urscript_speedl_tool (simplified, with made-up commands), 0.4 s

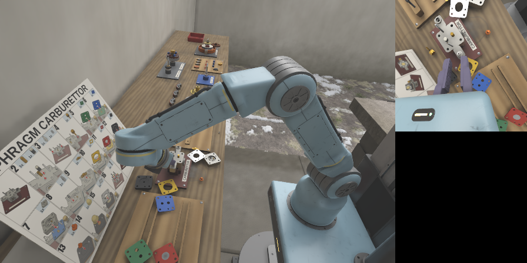R -40 477 479, 33 76 56, 86 0 -51, 18. Camera 579, 5 60 80, 100 -8 0

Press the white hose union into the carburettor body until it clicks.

speedl(in_tool([0.023, -0.011, 0.011, -0.08, -0.88, 0.11]), a=5)
rq_move(192)
